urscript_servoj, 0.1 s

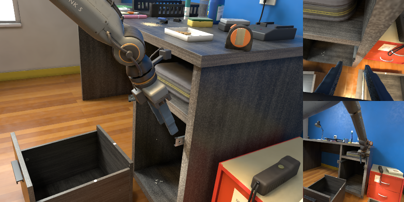R joints 10 35 97 14 21 -23, 887 -110 545, 47 0 -88, 0 -100 0, 55. Torso joints 237. Camera 521 -673 927, 44 80 -42, 89 -46 5
servoj([0.1818, 0.6149, 1.6887, 0.2486, 0.3677, -0.3939])
rq_move(145)
set_torso([0.237])

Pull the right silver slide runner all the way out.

servoj([0.1805, 0.6664, 1.6565, 0.2596, 0.3487, -0.4046])
rq_move(159)
